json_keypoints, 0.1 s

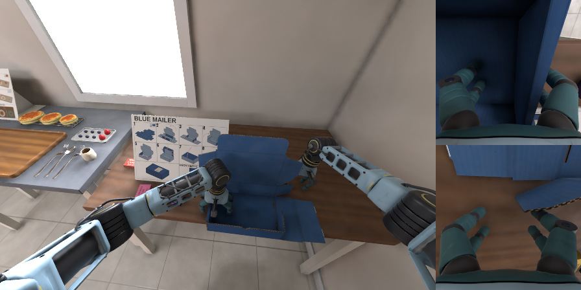R 580 -297 812, -1 13 -99, 4 99 13, 69, tips 19 -43 131, 19 43 131, -19 43 131, -19 -43 131. L 450 35 798, 0 2 -100, 5 100 2, 84, tips 19 50 131, 19 -50 131, -19 -49 131, -19 50 131. Base. Head 4 42. Camera 135 6 1420, 74 5 -67, 7 -100 0
{"right": {"points": [581.1, -313.5, 931.2, 578.5, -341.8, 806.3, 582.2, -253.2, 818.2], "thumb": [18.6, -42.8, 130.7], "index": [18.6, 42.9, 130.9], "middle": [-18.6, 43.1, 131.1], "ring": [-18.6, -42.6, 130.9]}, "left": {"points": [449.9, 32.1, 917.6, 452.5, 86.4, 798.7, 447.2, -17.2, 796.5], "thumb": [19.0, 49.7, 130.7], "index": [18.6, -50.2, 131.4], "middle": [-18.6, -49.5, 131.2], "ring": [-18.6, 49.6, 131.3]}, "base": [0.0, 0.0, 0.000], "head": [0.070, 0.737]}

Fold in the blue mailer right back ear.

{"right": {"points": [548.4, -320.1, 930.2, 542.3, -347.4, 805.3, 546.4, -259.1, 817.7], "index": [18.6, 42.6, 130.9], "middle": [-18.6, 44.1, 131.6], "ring": [-18.6, -42.6, 130.8]}, "left": {"points": [449.1, 28.6, 910.3, 452.1, 88.2, 793.3, 447.0, -18.5, 787.7], "thumb": [18.9, 49.9, 130.6], "index": [18.6, -52.8, 131.7], "middle": [-18.6, -47.9, 131.9], "ring": [-18.6, 49.5, 130.8]}}
